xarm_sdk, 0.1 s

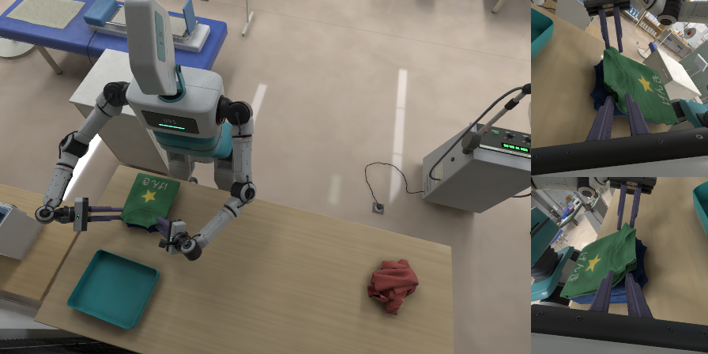R 432 -216 855, -36 81 -47, 77 -3 -63, 24. L 440 -37 854, -42 -77 -48, -77 3 64, 24. Base. Camera 770 451 2100, -45 -6 -89, -18 98 2
right.set_servo_cartesian([432.0, -216.5, 854.9, -126.8, -37.8, 48.5])
right.set_gripper_position(158)
left.set_servo_cartesian([439.9, -37.3, 854.0, 126.8, -37.3, -53.3])
left.set_gripper_position(160)
base.move(0.0, 0.0, 0.0)

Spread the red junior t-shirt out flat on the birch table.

right.set_servo_cartesian([447.4, -222.9, 854.5, -128.9, -38.8, 49.8])
left.set_servo_cartesian([455.9, -31.4, 854.3, 129.0, -38.5, -54.6])
